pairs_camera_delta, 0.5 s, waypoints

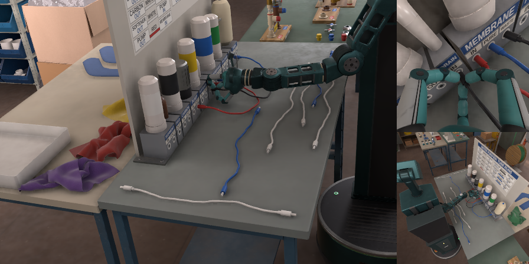R 60 -159 1871, -61 24 76, 76 46 46, 13, tips 0 -15 133, 12 7 133, -13 7 133. Base. Camera 850, -12 -86 -50

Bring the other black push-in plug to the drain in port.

position x=+7 y=-1 z=-4 rotation rx=+0.6 ry=-3.2 rz=+2.3 grip=-8 thumb thumb_x=+0 thumb_y=-12 thumb_z=+7 index index_x=-9 index_y=-5 index_z=-10 middle middle_x=+10 middle_y=-6 middle_z=-10 | base forward=+0 left=+0 turn_left=+0.0
